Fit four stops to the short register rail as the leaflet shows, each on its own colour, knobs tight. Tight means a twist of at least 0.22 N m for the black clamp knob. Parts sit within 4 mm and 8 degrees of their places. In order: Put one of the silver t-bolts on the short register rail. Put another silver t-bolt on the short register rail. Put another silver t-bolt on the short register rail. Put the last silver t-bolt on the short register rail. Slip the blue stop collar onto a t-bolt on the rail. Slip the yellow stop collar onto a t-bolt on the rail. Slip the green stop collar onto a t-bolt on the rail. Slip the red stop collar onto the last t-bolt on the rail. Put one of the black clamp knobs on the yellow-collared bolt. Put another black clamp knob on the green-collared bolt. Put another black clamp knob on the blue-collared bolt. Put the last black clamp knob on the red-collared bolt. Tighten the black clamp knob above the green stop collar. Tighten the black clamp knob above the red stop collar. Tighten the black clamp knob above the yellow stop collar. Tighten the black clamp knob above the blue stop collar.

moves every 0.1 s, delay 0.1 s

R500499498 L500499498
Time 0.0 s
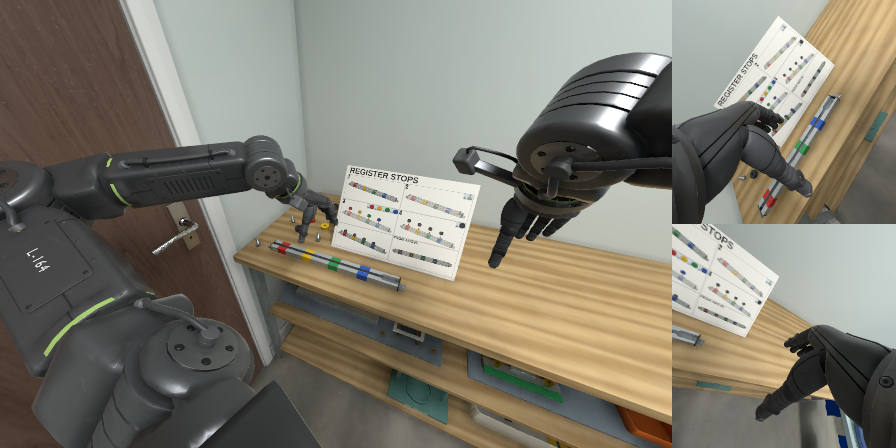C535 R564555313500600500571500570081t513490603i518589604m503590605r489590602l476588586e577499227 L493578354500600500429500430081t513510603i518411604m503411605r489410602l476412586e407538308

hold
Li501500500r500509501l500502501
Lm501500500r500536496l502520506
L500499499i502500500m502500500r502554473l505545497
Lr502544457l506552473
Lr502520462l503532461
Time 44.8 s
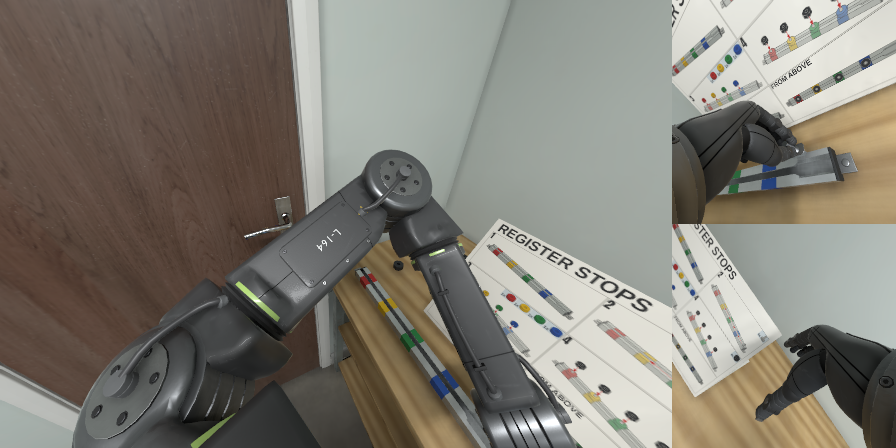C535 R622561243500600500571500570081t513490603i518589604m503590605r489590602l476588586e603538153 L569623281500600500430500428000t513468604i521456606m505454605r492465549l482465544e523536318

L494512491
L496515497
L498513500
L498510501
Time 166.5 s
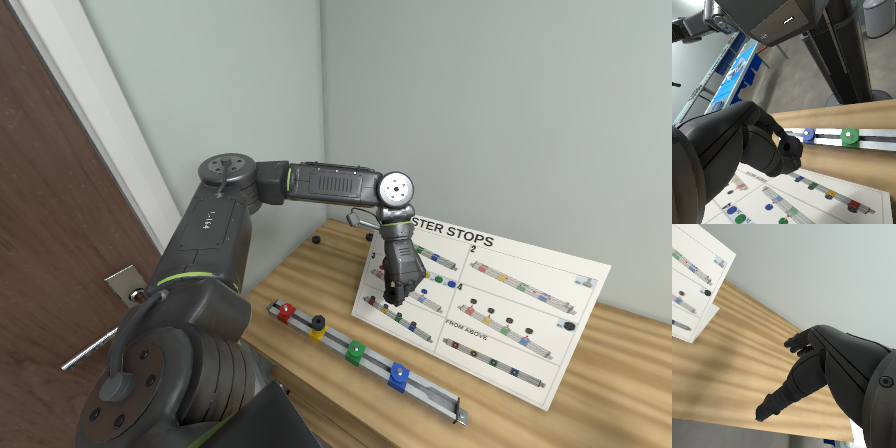C535 R622561242500600500571500570081t513490603i518589604m503590605r489590602l476588586e604537153 L529596321500600500484500599017t513482604i512443605m505463553r492466548l482466544e455547343

L468540480500529500500e502502501
L472534483500524500500e503502501
L479525488500518500500e503502501
L486516492500511500500e505501500
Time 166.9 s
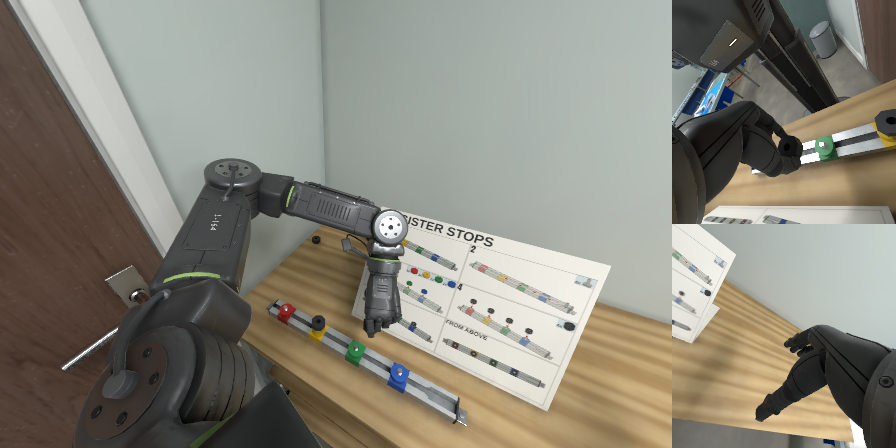C535 R622561243500600500571500570081t513490603i518589604m503590605r489590602l476588586e604537153 L518612313500600500521500598017t513482604i512443605m505463553r492466548l482466544e456549344

L492508495500506500500
L496504498500503500500
L498501499
Lt500487497i502513496r500499499l500499499
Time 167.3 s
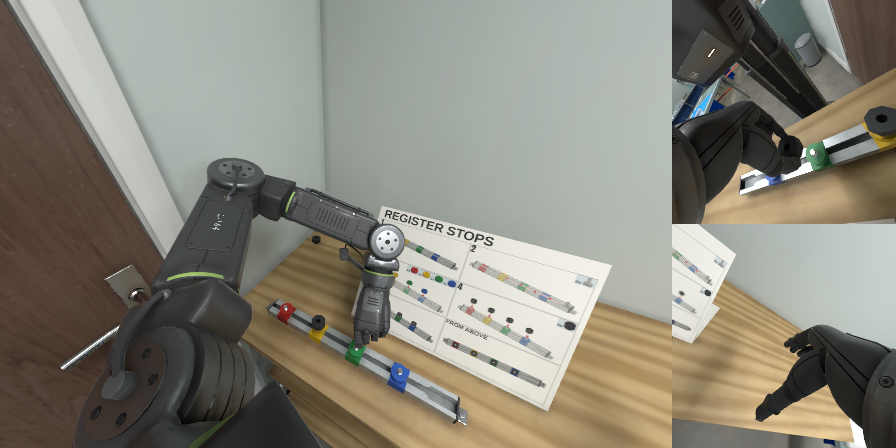C535 R622561243500600500571500570081t513490603i518589604m503590605r489590602l476588586e604537153 L516615312500600500528500596017t513482604i512443605m505463553r492466548l482466544e456548344

hold
hold
hold
Li502512497r499499500
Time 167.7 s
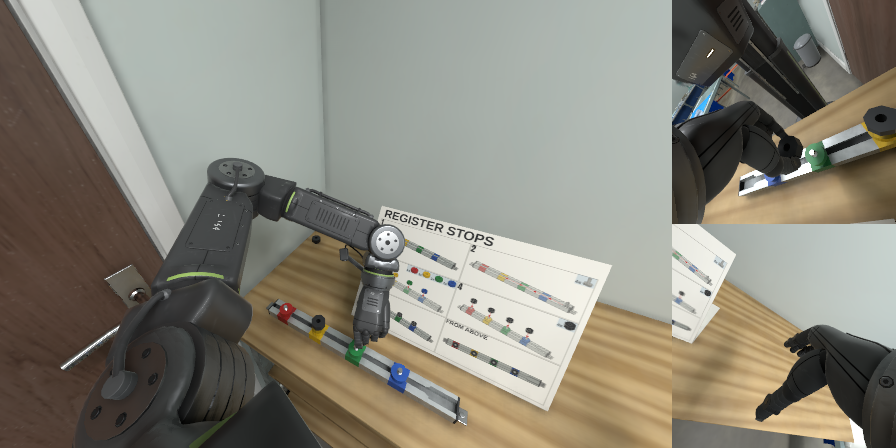C535 R622561243500600500571500570081t513490603i518589604m503590605r489590602l476588586e604537153 L516615312500600500528500596017t512482604i512443605m505463553r492465547l482465543e456548344

hold
hold
L497505500
L495510501
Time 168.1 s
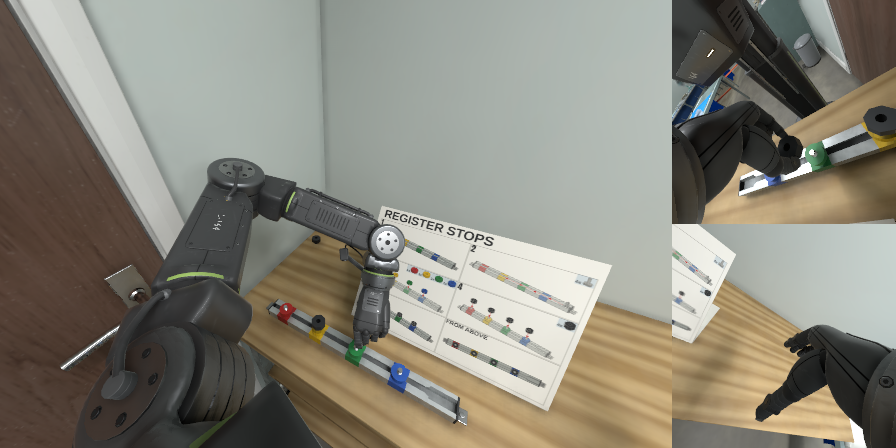C535 R622561243500600500571500570081t513490603i518589604m503590605r489590602l476588586e604537153 L516615312500600500528500596017t512482604i513443605m505463553r491464547l482465543e456548344

L494513501
L494512501
L495510501
L496509501
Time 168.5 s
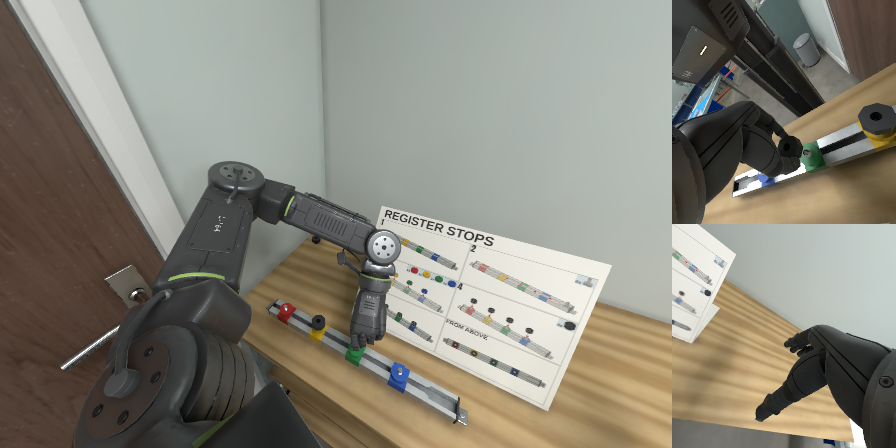C535 R622561243500600500571500570081t513490603i518589604m503590605r489590602l476588586e604537153 L514618312500600500528500596017t512482604i513443605m505463553r491464547l482465543e455550344

L497509500
L497509500
L498508500
L498507500
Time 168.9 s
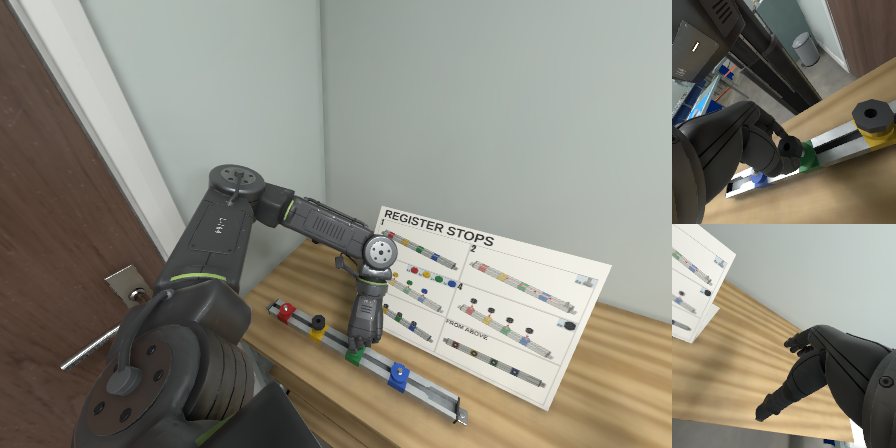C535 R622561243500600500571500570081t513490603i518589604m503590605r489590602l476588586e604537153 L513622313500600500528500596017t512482604i513443605m505463553r491464547l482465543e455552344

hold
L499502499
hold
hold
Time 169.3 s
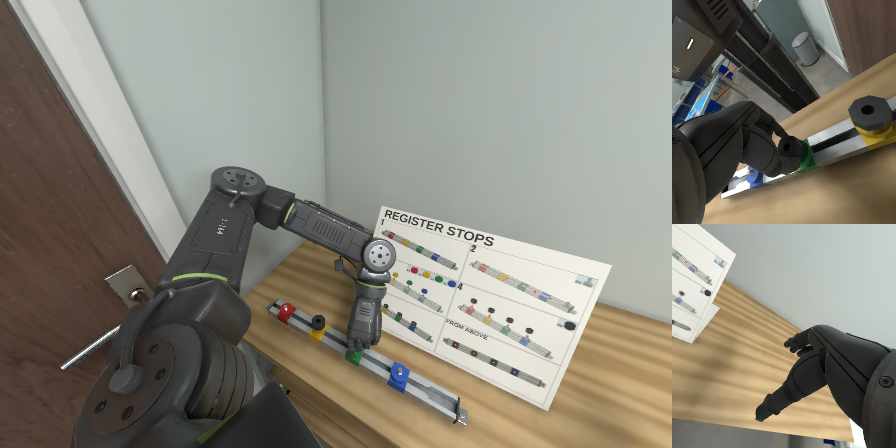C535 R622561243500600500571500570081t513490603i518589604m503590605r489590602l476588586e604537153 L513624313500600500528500596017t512482604i513443605m505463553r491464547l482465543e455552344

hold
L500500499t503481495i503518494
L500501499t503477493i503522492
Lt503476493
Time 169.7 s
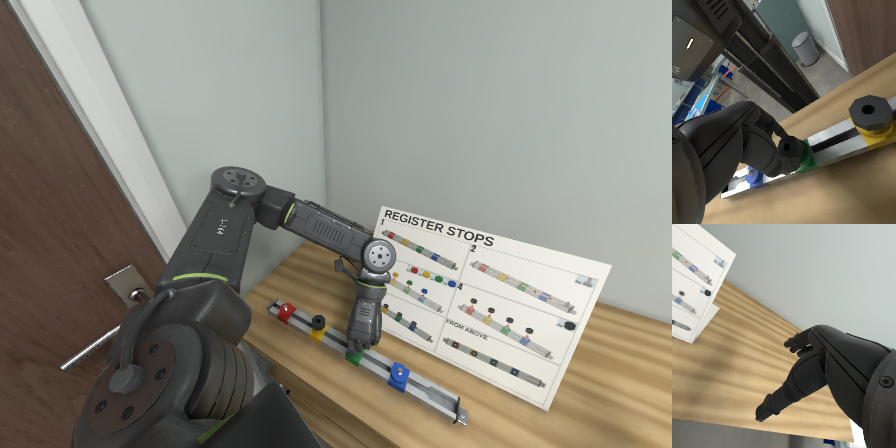C535 R622561243500600500571500570081t513490603i518589604m503590605r489590602l476588586e604537153 L513624313500600500528500596016t512482604i513443605m505463553r491464547l482465543e455552344

Lt502482496i502517495
L499500500500501500500t501494499i502506499
Lt500501500i501499500
Lt500501500i501498500
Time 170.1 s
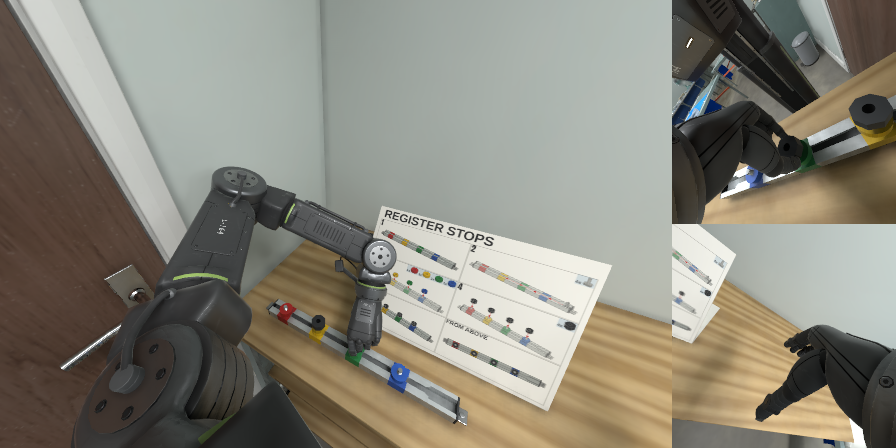C535 R622561242500600500571500570081t513490603i518589604m503590605r489590602l476588586e604537153 L513624313500600500529500596017t513482604i512443605m505463553r491464547l482465543e455552344

L500500499500501500500t500502500i500498500
Lt500502500i500498500
Lt500505500i500494500m500500501r500500501l500500501
L499500500t500506500i500492500m500501505r500501504l501502502
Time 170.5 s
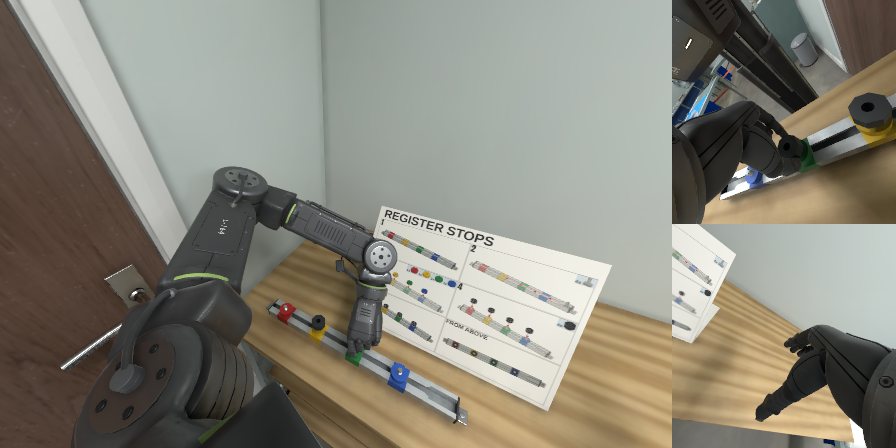C535 R622561243500600500571500570081t513490603i518589604m503590605r489590602l476588586e604537153 L513624313500600500530500595021t512485605i513440605m505463553r491464547l482465543e456552344

Lt500504500m500501506r500501503l500501503
Lm500501506r500501505l501502504
L499496499m500500505l500500505
L499486499500498500500r500501504
